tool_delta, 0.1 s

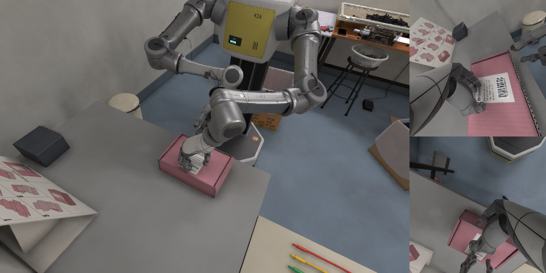R 7 569 563, -61 29 -74, 15 96 25, 25, tips 14 22 134, 16 79 136, 7 47 80, -11 44 72. L 12 587 418, 16 99 -1, 98 -16 -8, 37, tips 15 -27 135, 25 -84 137, 6 -76 135, -11 -75 132. Base. Camera 1484, 5 74 67, 100 -6 0

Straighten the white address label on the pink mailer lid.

R553493498500501500501t500499500i500501500m500499500r500500500 L527511496499500499498t500499499i500506500m501501500 B500500500
